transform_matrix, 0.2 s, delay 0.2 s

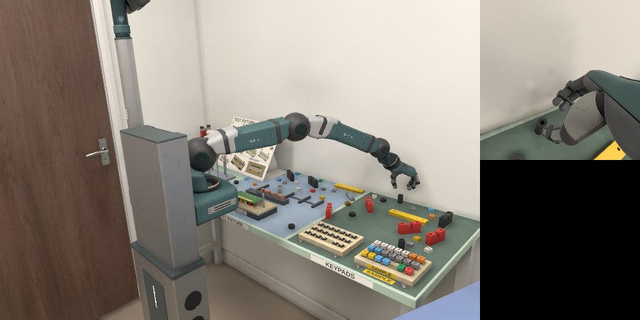R 809 -323 942, 29 23 -93, 62 -79 0, 36, tips 15 21 124, 24 72 125, 7 72 125. Base. Camera -568 -945 1518, 62 73 -30, 75 -66 -6
matrix: 0.730 0.617 0.293 0.809 0.572 -0.787 0.231 -0.323 0.373 -0.001 -0.928 0.942; gripper: 0.036; thumb: 0.015 0.021 0.124; index: 0.024 0.072 0.125; middle: 0.007 0.072 0.125
base: 0.000 0.000 0.000

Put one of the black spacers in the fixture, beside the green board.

matrix: 0.722 0.624 0.300 0.821 0.579 -0.782 0.232 -0.317 0.379 0.006 -0.925 0.912; gripper: 0.037; index: 0.024 0.073 0.125; middle: 0.007 0.073 0.125
